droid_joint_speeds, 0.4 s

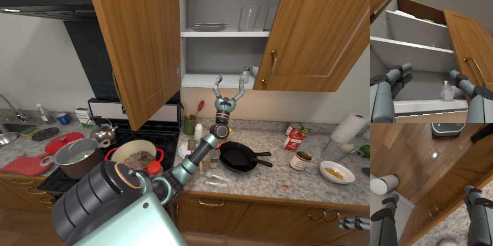R joints 53 0 56 0 -109 -90, 657 -237 1081, 0 0 -100, 0 100 0, 126, tips 0 -75 146, 12 74 147, -12 74 147. L joints 25 14 99 62 28 17, 647 385 1468, 58 31 75, 53 -85 -6, 75, tips 0 47 145, 12 -46 146, -12 -45 146. Torso joints 863. Camera 112 68 1643, 53 63 -57, 77 -64 0

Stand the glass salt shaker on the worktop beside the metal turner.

[0.00, 0.00, 0.01, 0.00, 0.00, 0.00, 0.00, 0.000, 0.000, 0.000, 0.000, 0.000, 0.000, 0.000, 0.000, 0.000, 0.28, 0.28, -0.27, -0.22, -0.71, 0.76, 0.37, 0.000, 0.000, 0.000, 0.000, 0.000, 0.000, 0.000, 0.000, 0.000, 0.000]
